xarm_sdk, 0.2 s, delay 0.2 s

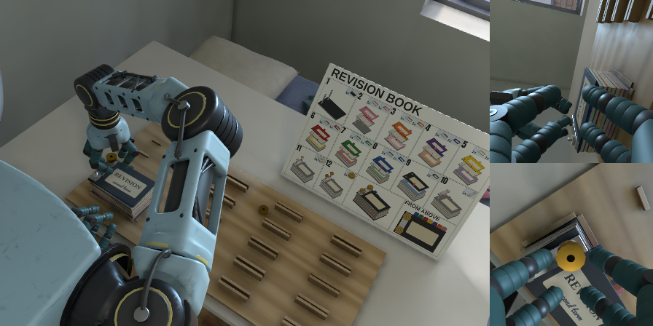R 406 128 90, 0 0 -100, 82 -57 0, 30, tips 18 -23 131, 19 23 131, -19 15 129, -19 -15 129. L 266 45 105, 99 -7 -10, -11 -17 -98, 17, tips 19 17 131, 19 -16 131, -19 -16 131, -19 16 131. Base. Camera -67 -373 897, 60 24 -77, 47 -88 9
right.set_servo_cartesian([405.8, 128.5, 90.3, -179.9, 0.0, 55.5])
right.set_gripper_position(227)
right.move_thumb(18.4, -23.3, 130.8)
right.move_index(18.6, 22.8, 131.2)
right.move_middle(-18.6, 15.5, 129.2)
right.move_ring(-18.6, -15.3, 129.4)
left.set_servo_cartesian([266.1, 45.1, 104.8, -95.7, -10.3, -92.8])
left.set_gripper_position(127)
left.move_thumb(18.7, 16.5, 131.1)
left.move_index(18.6, -16.4, 130.8)
left.move_middle(-18.6, -16.4, 130.8)
left.move_ring(-18.6, 16.0, 130.9)
base.move(0.0, 0.0, 0.0)

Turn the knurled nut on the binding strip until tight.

right.set_servo_cartesian([409.0, 126.6, 90.7, -179.9, 0.1, 67.3])
right.set_gripper_position(223)
right.move_thumb(18.4, -22.8, 130.7)
right.move_index(18.6, 22.2, 131.1)
right.move_middle(-18.6, 22.5, 130.7)
right.move_ring(-18.6, -22.3, 131.4)
left.set_servo_cartesian([266.3, 45.2, 104.8, -95.7, -10.2, -92.8])
left.set_gripper_position(129)
left.move_thumb(18.7, 16.9, 131.1)
left.move_index(18.6, -16.4, 130.7)
left.move_ring(-18.6, 16.1, 131.0)
base.move(-0.1, 0.1, 0.0)
